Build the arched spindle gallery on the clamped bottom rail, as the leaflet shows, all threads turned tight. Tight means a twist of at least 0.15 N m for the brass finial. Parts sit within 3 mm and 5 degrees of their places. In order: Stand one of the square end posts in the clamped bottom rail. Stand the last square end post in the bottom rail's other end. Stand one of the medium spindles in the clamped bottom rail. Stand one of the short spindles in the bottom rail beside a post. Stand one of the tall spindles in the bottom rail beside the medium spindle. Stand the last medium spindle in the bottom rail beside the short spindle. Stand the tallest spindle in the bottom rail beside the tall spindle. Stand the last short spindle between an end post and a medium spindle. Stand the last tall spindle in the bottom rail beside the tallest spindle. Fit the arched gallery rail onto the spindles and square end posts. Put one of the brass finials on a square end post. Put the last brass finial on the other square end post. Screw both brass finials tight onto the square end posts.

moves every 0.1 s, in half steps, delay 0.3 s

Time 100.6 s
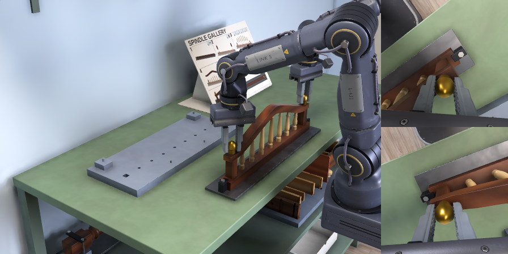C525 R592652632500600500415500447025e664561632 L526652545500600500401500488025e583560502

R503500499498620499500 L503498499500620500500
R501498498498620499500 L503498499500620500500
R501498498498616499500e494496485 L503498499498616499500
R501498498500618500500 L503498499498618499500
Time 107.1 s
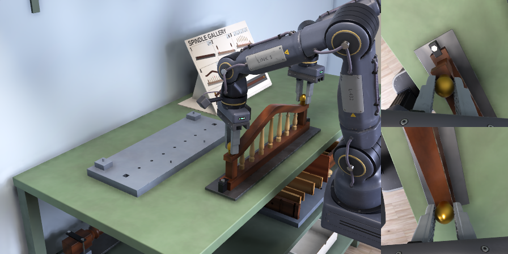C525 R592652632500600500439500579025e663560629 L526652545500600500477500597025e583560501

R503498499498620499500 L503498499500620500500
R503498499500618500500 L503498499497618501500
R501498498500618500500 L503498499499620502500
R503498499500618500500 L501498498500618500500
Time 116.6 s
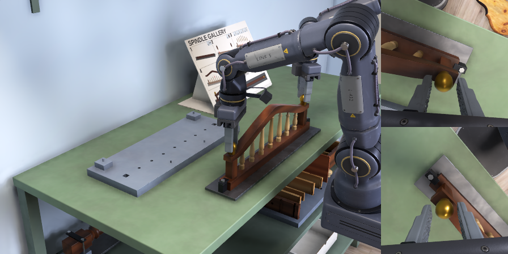C525 R592648632500600500525500403036e663557621 L526648544500600500464500407035e583560500

R555462569 L548452465
R545478553 L541472472
R530486536 L527484482e525506477
R518492523 L517490487
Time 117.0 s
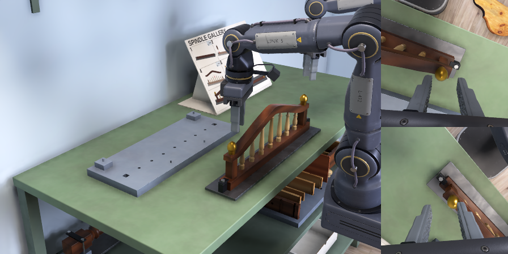C525 R598632640500600500525500403036e673558623 L530632541500600500464500407035e592560494

R509496511 L509496492
R505498504 L504498495
hold
hold
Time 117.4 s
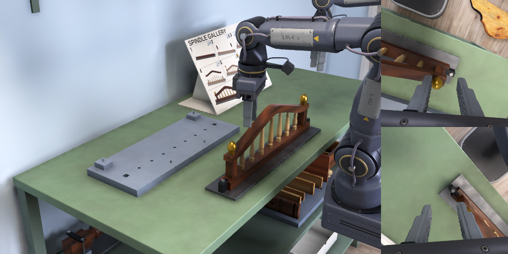C525 R605628649500600499525499403036e678559624 L536628537500600500464500407035e598561489

hold
hold
hold
hold
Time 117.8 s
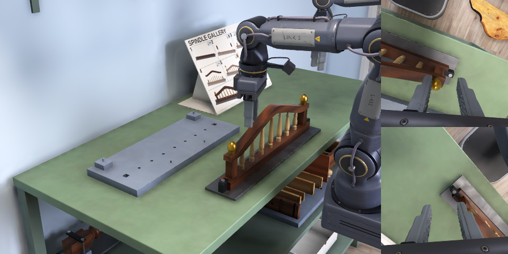C525 R605628649500600500525500403036e678559624 L537628536500600500464500407035e599561489

hold
hold
hold
hold
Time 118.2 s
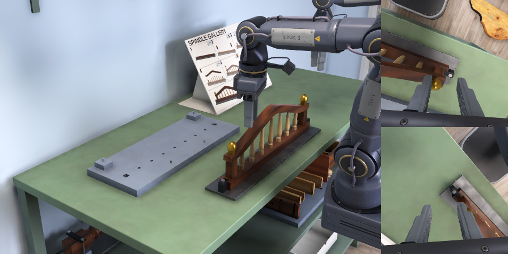C525 R605628649500600500525500403036e678559624 L537628536500600500464500407035e599561489

hold
hold
hold
hold
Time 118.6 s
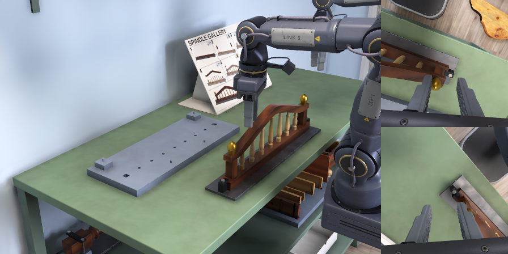C525 R605628649500600500525500403036e678559624 L537628536500600500464500407035e599561489

done
